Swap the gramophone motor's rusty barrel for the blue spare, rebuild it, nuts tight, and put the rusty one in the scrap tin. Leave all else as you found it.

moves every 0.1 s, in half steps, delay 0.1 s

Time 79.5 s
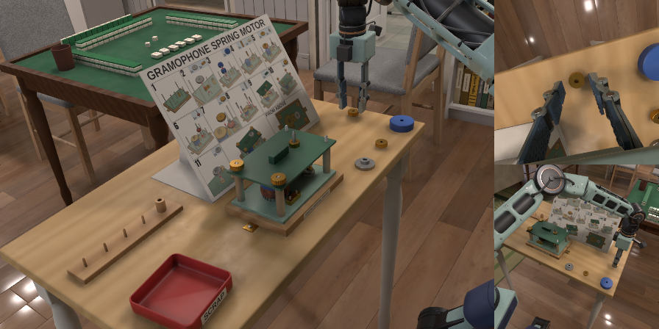C531 R553639545500600500579500438042e552542462

R458446447500526500500
R447450431500526500500
R439456422500526500500
R436460418500526500500
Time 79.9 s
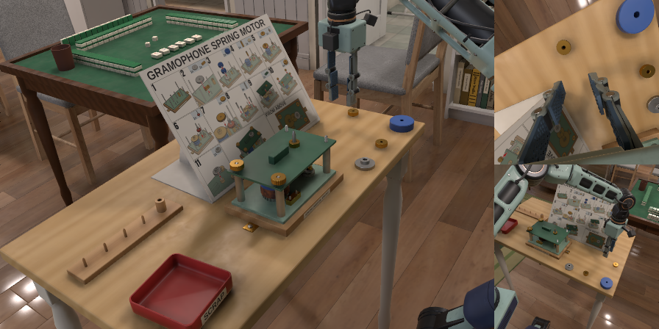C531 R544627532500600501566501425042e548532450

R436466418500526500500e471470422
R434468418498526500500e473476422
R434472418498526500500
R436472416498526500500
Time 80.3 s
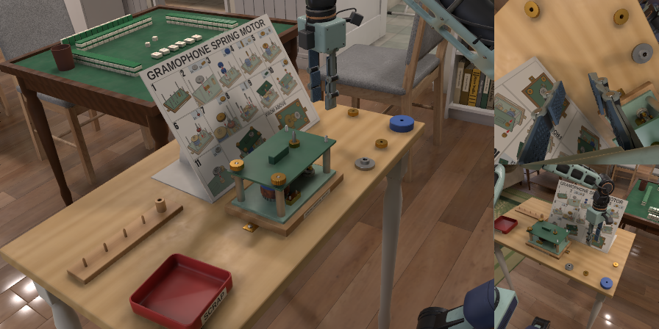C531 R530620514500600501550501413042e542524433

R436474416500526500500
R434476416500526500500
R432478416498524500500
R432480416498524500500
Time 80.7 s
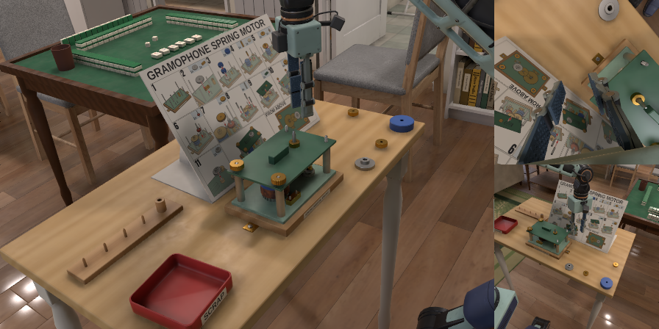C531 R516615496500600501532501405042e539519416

R432482414500526500500e489500433
R434484414500526500500e490504435
R434488414498526500500e492506438
R434490416498526500500
